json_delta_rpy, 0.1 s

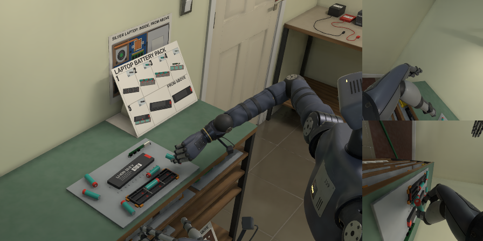R 527 -374 66, 75 -25 -61, 31 95 -1, 6, tips 16 32 124, 16 59 125, 7 45 63, -10 42 56, -22 42 51. L 550 204 315, 59 -79 -17, -80 -55 -22, 96, tips 15 12 123, 21 -106 124, 4 -106 125, -13 -107 122, -28 -104 102. Camera 554 958 1113, -2 -83 -55, -100 -1 7

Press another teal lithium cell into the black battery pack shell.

{"right": {"position": {"x": 0.9, "y": 0.9, "z": 0.4}, "rotation": {"roll": 0.0, "pitch": 0.0, "yaw": 1.7}, "grip": 0.00}}
